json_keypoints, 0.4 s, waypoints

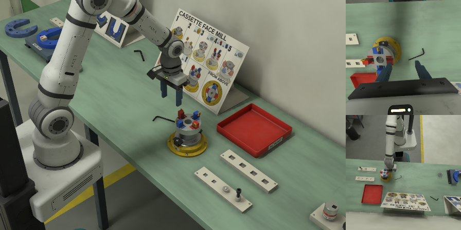R 488 -134 169, 1 -1 -100, 10 99 -1, 64. Camera -615 -1025 1255, 60 48 -64, 63 -78 1
{"arm": {"points": [486.7, -133.2, 288.6, 483.3, -176.0, 169.0, 492.0, -92.8, 168.2]}}

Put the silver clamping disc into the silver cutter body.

{"arm": {"points": [504.0, 18.6, 270.1, 506.2, -33.9, 150.3, 504.3, 70.1, 149.8]}}
